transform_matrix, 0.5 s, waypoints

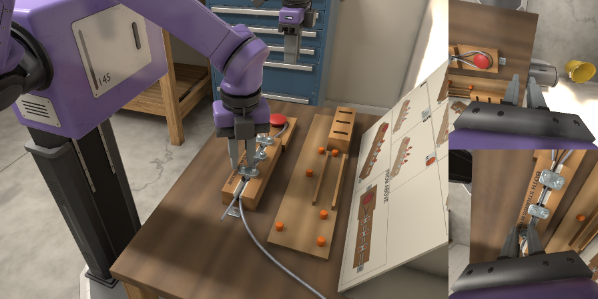R 423 -52 62, 0 0 -100, 86 51 0, 20. L 424 279 142, 0 0 -100, 1 100 0, 20. Base. Camera 623 -520 472, -36 71 -60, 91 42 -5
right matrix: -0.515 0.857 -0.004 0.423 0.857 0.515 -0.002 -0.052 0.000 -0.004 -1.000 0.062; gripper: 0.020
left matrix: -1.000 0.012 0.002 0.424 0.012 1.000 -0.001 0.279 -0.002 -0.001 -1.000 0.142; gripper: 0.020
base: 0.000 0.000 0.000

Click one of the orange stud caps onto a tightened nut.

right matrix: -0.814 0.581 0.004 0.470 0.581 0.814 0.001 -0.028 -0.003 0.003 -1.000 0.114; gripper: 0.024
left matrix: -1.000 0.012 0.002 0.424 0.012 1.000 0.000 0.279 -0.002 0.000 -1.000 0.143
